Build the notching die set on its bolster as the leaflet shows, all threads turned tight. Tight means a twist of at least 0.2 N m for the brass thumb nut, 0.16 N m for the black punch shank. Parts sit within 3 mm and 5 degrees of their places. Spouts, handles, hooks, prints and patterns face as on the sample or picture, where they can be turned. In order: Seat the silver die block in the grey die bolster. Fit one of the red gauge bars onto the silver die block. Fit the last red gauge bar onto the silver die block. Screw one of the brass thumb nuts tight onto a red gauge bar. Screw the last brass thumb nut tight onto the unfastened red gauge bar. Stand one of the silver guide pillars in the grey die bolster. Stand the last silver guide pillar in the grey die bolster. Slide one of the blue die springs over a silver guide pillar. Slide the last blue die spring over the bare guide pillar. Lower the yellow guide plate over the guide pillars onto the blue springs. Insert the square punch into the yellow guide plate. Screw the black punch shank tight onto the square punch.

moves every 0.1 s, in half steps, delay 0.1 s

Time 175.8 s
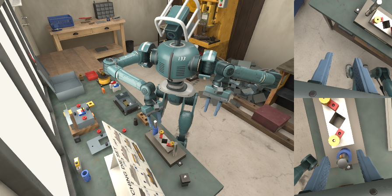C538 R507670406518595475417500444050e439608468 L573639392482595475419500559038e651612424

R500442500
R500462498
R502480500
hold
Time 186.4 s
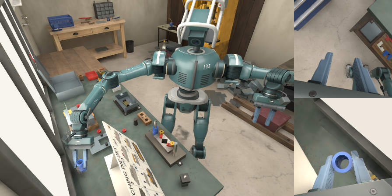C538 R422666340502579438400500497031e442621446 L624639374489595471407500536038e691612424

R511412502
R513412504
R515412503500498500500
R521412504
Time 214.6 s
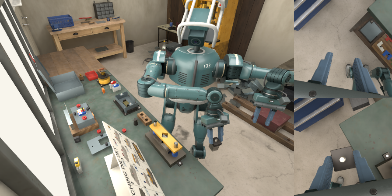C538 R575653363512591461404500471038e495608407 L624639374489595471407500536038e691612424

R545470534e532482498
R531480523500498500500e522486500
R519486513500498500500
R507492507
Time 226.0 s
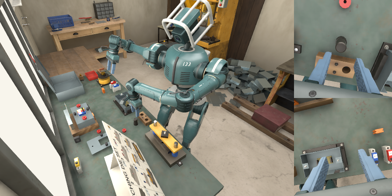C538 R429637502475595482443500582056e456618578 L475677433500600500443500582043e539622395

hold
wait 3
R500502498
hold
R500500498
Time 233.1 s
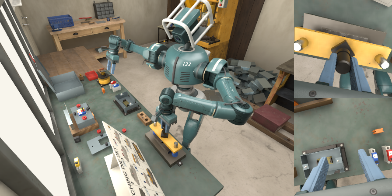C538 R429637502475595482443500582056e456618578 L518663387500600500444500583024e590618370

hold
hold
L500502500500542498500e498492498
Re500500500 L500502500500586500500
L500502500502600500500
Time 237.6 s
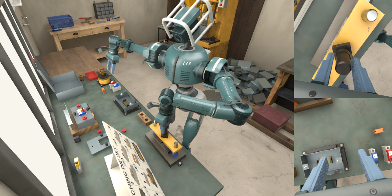C538 R429638502475595482443500583056e456617578 L518664387501600500551500586033e590618370

L500500500500392500500
L500498500500392500500
L500498500500392500500
L500500500500392498500
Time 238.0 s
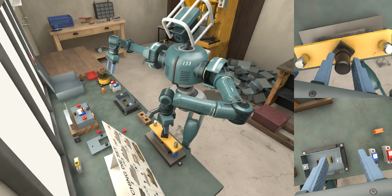C538 R429638502475595482443500583056e456617578 L518663387500600500472500596033e590617370

L500500500500390498500
L500500500498390500500
L500500500498392500500
L500500500500392500500
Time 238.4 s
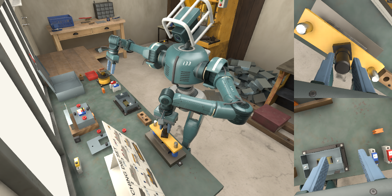C538 R429637502475595482443500582056e456617578 L518663387500600500410500544033e590617370

L500500500500392500500
L500500500500392498500e500494498
Re500502498 L500500500500390498500
L500500500500392500500
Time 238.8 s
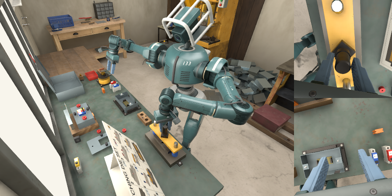C538 R429637502475595482443500582056e456617578 L518663387501600500407501464033e590617370

L500500500500398500500
L500500500500438500500
L500500500500478500500
hold
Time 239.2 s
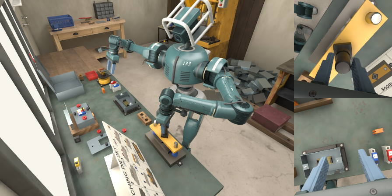C538 R429637502475595482443500582056e456618578 L518663387500600500450500413033e590617370

hold
L500500500500510500467
L500500500500524500500
L500500500500556500500
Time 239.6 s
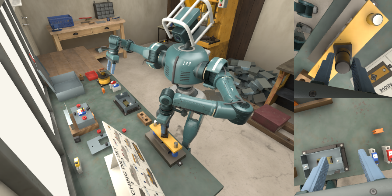C538 R429637502475595482443500582056e456618578 L518663387500600500450500414030e590617370

L500500500500590500500e500496500
L500500500500606500500
L500500500500608500500
L500500500500610500500
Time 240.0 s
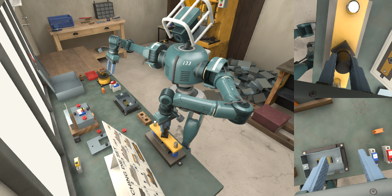C538 R429637502475595482443500583056e456617578 L518663387500600500410500456024e590616370

L500500500502610500500
L500500500502608500500
L498500500500608500500
L498500500500610500500
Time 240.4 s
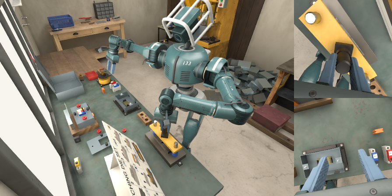C538 R429637502475595482443500583056e456617578 L518663387501600500407500537024e590617370

L500500500502610500500e502496498
L500500500502608502500
L498500500502608502500
L498500500502610500500
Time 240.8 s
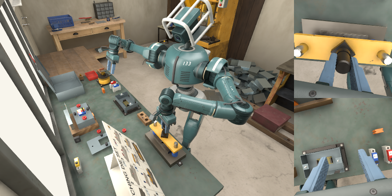C538 R429638502475595482443500582056e456618578 L518664387500600500464500593024e590617370

L498500502500610500500
L498500502500608500500
L500500500502608500500
L500500500502610500500
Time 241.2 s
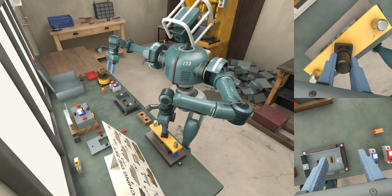C538 R429637502475595482443500582056e456618578 L518664387501600499545501590024e590618370

L500500502502608500500e500498500
L500500502502608500500
L500500502502610500500
L500500502502610500500
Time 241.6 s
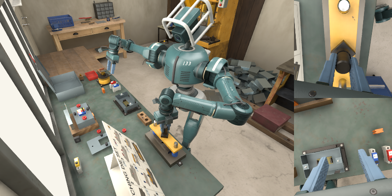C538 R429637501475595482443500582056e456618578 L518664387500600499596500528024e590618370

L500500500502608500500
L500500500502608500500
L500500500500610500500
L500500500500610500500e496496501
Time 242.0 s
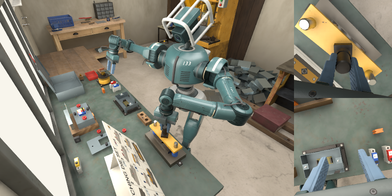C538 R429637502475595482443500582056e456618578 L518664387500600500586500448024e590619370

L500500500500608500500
L500500500500608500500
L500500500500602498500
L500500500500564500500
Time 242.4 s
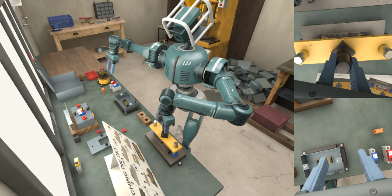C538 R429638502475595482443500583056e456617578 L518664387500600500519500402024e590619370

L500500500500522500500
hold
hold
L500500500500492500510
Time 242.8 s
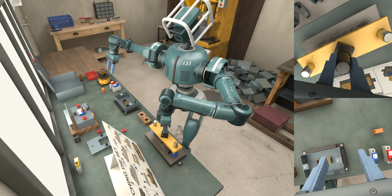C538 R429637502475595482443500583056e456617578 L518664387500600500491500400024e590619370

L500500500500478500509
L500500500500444498500
L500500500500410498500
L500500500500394500500e498494500
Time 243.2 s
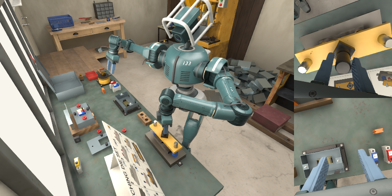C538 R429637502475595482443500583056e456617578 L518664387500600500513500401033e590619370

L500500500500390500500
L500500500500390500500
L500500500500390500500
L500500500498392500500
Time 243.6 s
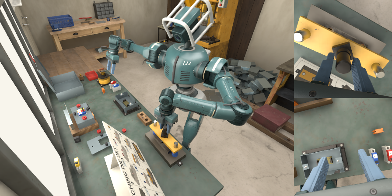C538 R429637502475595482443500582056e456617578 L518664387500600500581500442033e590618370

L500500500498392498500
L500500500500392500500e500490498
L500500500500390500500
L500500500500390500500
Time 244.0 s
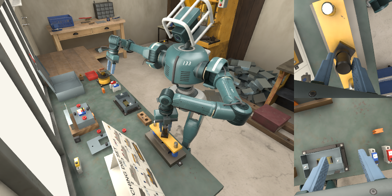C538 R429638502475595482443500582056e456618578 L518664387500600500598500520033e590618370

L500500500500392500500
L500500500500392500500
L500500500500390500500
L500500500498392500500
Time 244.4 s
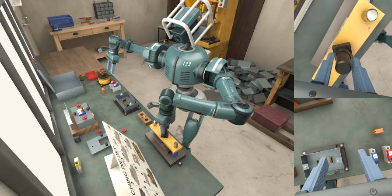C538 R429637502475595482443500582056e456618578 L518664387500600500552500586033e590618370

L500500500498392498500
L500500500500390498500
L500500500500392500500
L500500500500392500500e502494500
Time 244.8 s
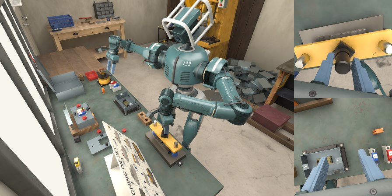C538 R429637502475595482443500582056e456618578 L518664387501600500471500596033e590618370

L500500500500390500500
L500500500498390500500
L500500500498392500500
L500500500500392500500
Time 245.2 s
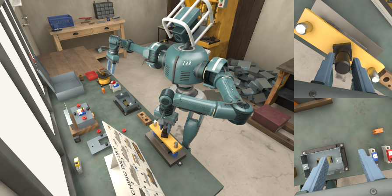C538 R429638502475595482444500583056e456618578 L518664387500600500410500544033e590617370

L500500500500392500500
L500500500500392498500e498496498
L500500500500390498500
L500500500500390500500
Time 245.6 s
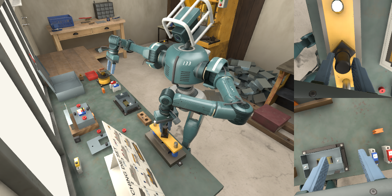C538 R429638502475595482443500582056e456618578 L518664387500600500407500464033e590617370

L500500500500398500500
L500500500500438500500
L500500500500478500500
hold
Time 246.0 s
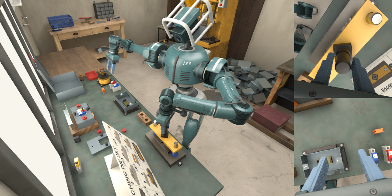C538 R429637502475595482443500582056e456618578 L518664387500600500451500413033e590617370

hold
L500500500500510500467
L500500500500524500500
L500500500500556500500
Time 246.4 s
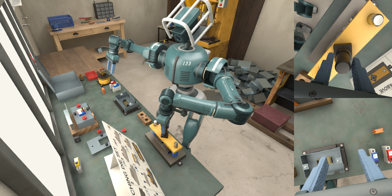C538 R429637502475595482443500582056e456618578 L518664387500600500450500413031e590617370

L500500500500590500500e500496498
L500500500500606500500
L500500500500610500500
L498500500502610500500
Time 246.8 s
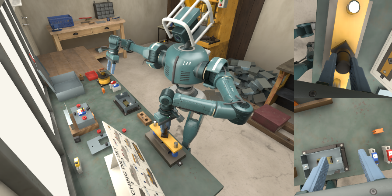C538 R429637502475595482443500582056e456618578 L518664387500600500410500456024e590617370

L498500500502608500500
L500500500502608502500
L500500500502610502500
L498500500500610500500e500494498
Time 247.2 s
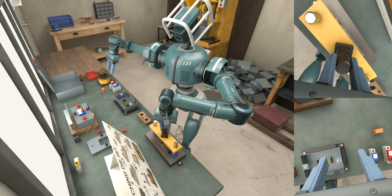C538 R429637502475595482443500582056e456618578 L518664387500600500407500536024e590618370

L498500502500608500500
L500500502502608500500
L500500500502610500500
L500500500502610500500
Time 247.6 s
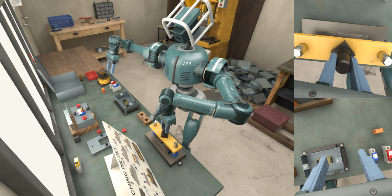C538 R429637502475595482443500582056e456618578 L518664387501600499464501593024e590617370

L500500500502608500500
L498500500502608500500
L500500500502610500500
L500500502502610500500
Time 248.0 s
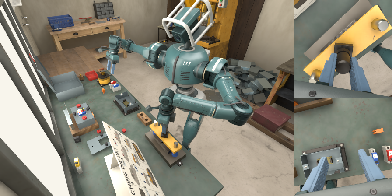C538 R429637502475595482443500582056e456618578 L518664387501600500544500590024e590618370

L500500502502610500500
L500500502502608500500e498498500
L500500500502608500500
L500500500502610500500
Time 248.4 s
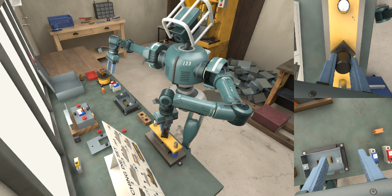C538 R429637501475595482443500582056e456618578 L518664387500600500596500528024e590618370

L500500500502610500500
L500500500500608500500
L500500502500608500500
L500500500500610500500e496496501
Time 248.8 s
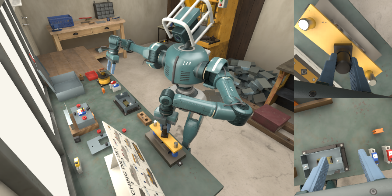C538 R429637502475595482443500582056e456618578 L518664387500600500586500448024e590619370

L500500500500610500500
L500500500500610500500
L500500500500602500500
L500500500500564500500
